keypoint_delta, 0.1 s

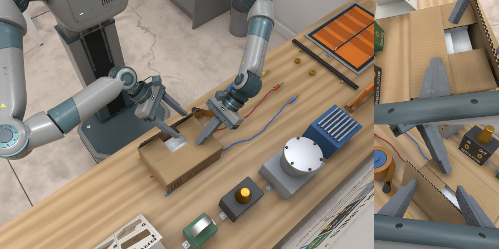R -11 886 515, 66 73 -18, -27 0 -96, 82. L 62 931 473, -55 73 -41, -59 1 81, 0. Base. Camera 1053, 1 87 50, 100 -2 0

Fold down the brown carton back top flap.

R517519476499500494499500503 L499504500498501506503501499 B500500500
